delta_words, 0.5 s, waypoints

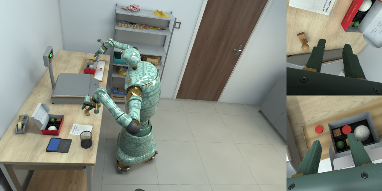R -357 920 1806, -67 74 4, 5 0 100, 47. L -263 924 990, -52 83 20, -85 -47 -23, 31. Base. Camera 1157, 9 60 79, 99 -15 0

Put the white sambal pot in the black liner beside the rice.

R left 1 near 1 tipaway 0 L near 1 B488487433
